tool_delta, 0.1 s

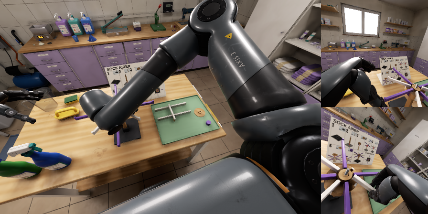R -149 444 315, -1 100 3, 49 -2 87, 5, tips 17 35 123, 24 57 125, 6 57 124, -14 42 56. L -480 338 269, 63 72 30, 27 16 -95, 96, tips 17 13 122, 29 -106 123, 6 -107 125, -18 -107 121. Base. Head -20 52. Camera 716, 0 78 62, 100 0 0

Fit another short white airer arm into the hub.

R500500503500500500495t502515495i499492497m500493496r500500500 L500500500 B500500500
